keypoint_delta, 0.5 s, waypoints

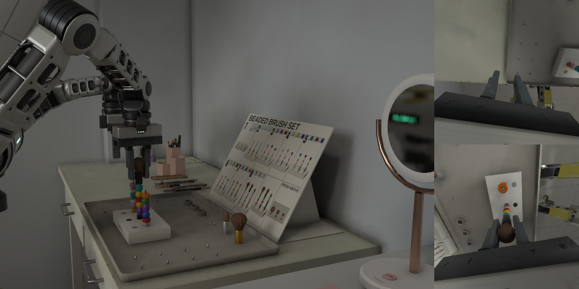R -193 248 1108, 0 100 0, -86 0 -51, 26. L -301 240 1355, 0 100 0, 24 0 -97, 30. Base. Camera 1147, 0 16 99, 100 0 0

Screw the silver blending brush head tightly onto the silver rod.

R500499500478500484521500515 L500500500 B500500500
